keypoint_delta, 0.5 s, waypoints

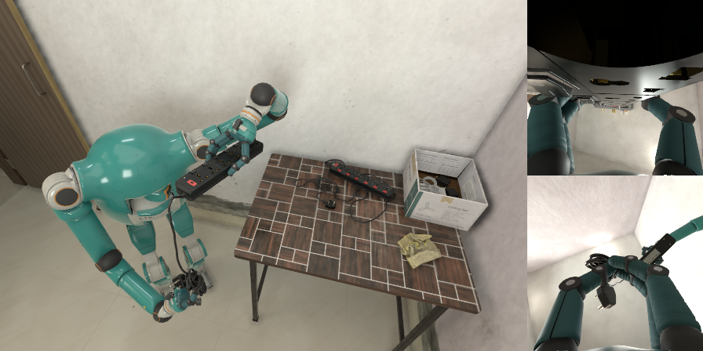R -204 874 429, 64 -77 6, -9 0 100, 0, tips 0 -6 143, 12 0 140, -12 9 145. L -117 534 613, -50 58 -64, 79 0 -61, 62, tips 0 37 145, 12 -42 146, -12 -41 147. Camera 972, 0 68 73, 100 0 0

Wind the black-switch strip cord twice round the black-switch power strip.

R468508489542544494543543494t500511494i500495496m500485493 L557574532488498507511499490t500470491i500517499m500532491
